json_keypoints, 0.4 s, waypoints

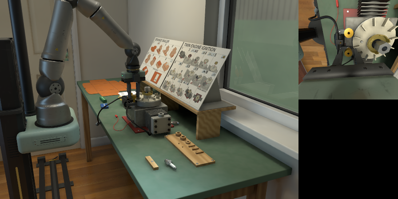R 424 39 168, 0 0 -100, 99 12 0, 34. Base. Camera 42 -1212 539, 33 90 -29, 94 -35 0
{"arm": {"points": [424.1, 38.7, 287.6, 397.8, 35.6, 167.5, 451.0, 41.9, 167.7]}, "base": [0.0, 0.0, 0.000]}

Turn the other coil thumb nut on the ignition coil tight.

{"arm": {"points": [424.6, 38.5, 287.7, 411.9, 15.3, 167.6, 437.7, 62.2, 167.7]}, "base": [0.0, 0.1, 0.000]}
